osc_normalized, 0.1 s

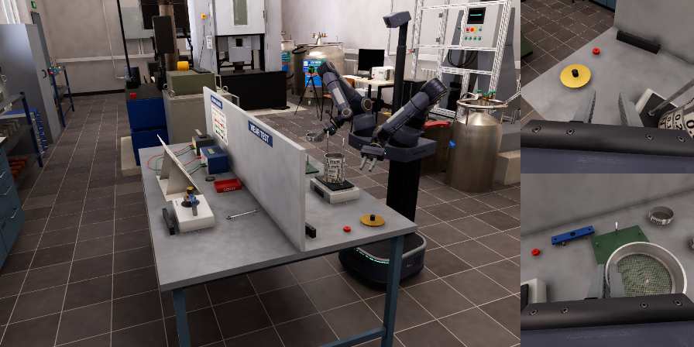R 459 -161 221, 71 -39 -59, -47 -88 0, 6. L 532 312 186, 76 30 -57, 37 -93 1, 35. Base. Camera 1857 1542 848, -47 -80 -36, -85 52 -4

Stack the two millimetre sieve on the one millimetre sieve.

[0.010, 0.147, 0.035, 0.000, -0.001, 0.065, 1.00, 0.030, 0.120, -0.071, -0.001, -0.008, 0.022, 0.37, 0.000, 0.000, 0.000]
